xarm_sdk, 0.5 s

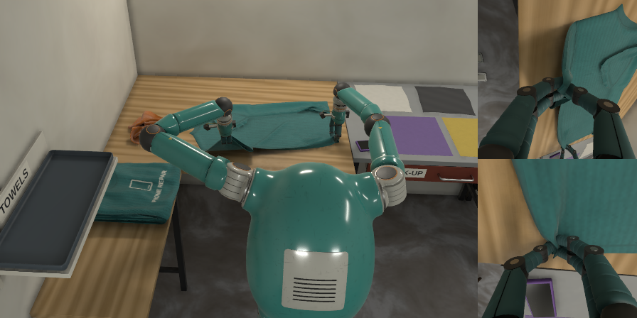R 692 -166 828, 0 0 -100, 99 15 0, 0, tips 0 -12 146, 12 5 147, -12 5 147. L 513 304 917, 37 -2 -93, 92 13 36, 0, tips 0 19 144, 12 5 144, -12 4 145. Base. Camera -1024 169 2074, 77 4 -63, 6 -100 0
right.set_servo_cartesian([692.3, -166.0, 827.5, -179.7, 0.2, 98.8])
right.set_gripper_position(0)
right.move_thumb(0.0, -12.0, 145.8)
right.move_index(11.5, 4.8, 146.8)
right.move_middle(-11.5, 4.9, 147.1)
left.set_servo_cartesian([512.9, 304.1, 917.5, 158.8, 3.7, 96.7])
left.set_gripper_position(0)
left.move_thumb(0.0, 19.3, 143.9)
left.move_index(11.5, 5.2, 143.9)
left.move_middle(-11.5, 4.2, 144.9)
base.move(0.0, 0.0, 0.0)

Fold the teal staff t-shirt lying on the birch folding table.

right.set_servo_cartesian([692.6, -166.1, 830.2, -179.7, 0.2, 98.8])
right.move_thumb(0.0, 15.1, 131.0)
right.move_index(11.5, -16.3, 136.1)
right.move_middle(-11.5, -16.1, 136.1)
left.set_servo_cartesian([539.3, 307.8, 937.5, 164.3, 0.2, 98.8])
left.move_thumb(0.0, 14.0, 141.9)
left.move_index(11.5, 8.4, 142.1)
left.move_middle(-11.5, 8.9, 142.6)
